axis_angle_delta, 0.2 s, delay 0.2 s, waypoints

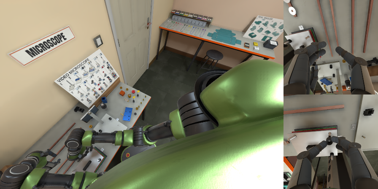R 274 291 127, 0 0 -100, 50 -87 0, 16, tips 0 -18 146, 12 9 147, -12 20 146. L 319 442 187, 0 0 -100, 98 21 0, 24, tips 0 21 145, 12 -20 146, -12 -20 146. Base. Camera 92 -31 879, 46 -26 -85, -49 -87 0

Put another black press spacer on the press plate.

right position: 0.5 0.3 -0.8; rotation: 0.24 -0.97 0.00 1.3; gripper: 0.1; thumb: 0.0 0.6 -0.2; index: 0.0 -0.8 -0.4; middle: 0.0 0.0 0.0
left position: 0.0 0.0 0.0; rotation: 0.56 0.38 -0.73 0.6; gripper: 2.4; thumb: 0.0 0.0 0.0; index: 0.0 0.0 0.0; middle: 0.0 0.0 0.0
base: 0.0 0.0 0.0
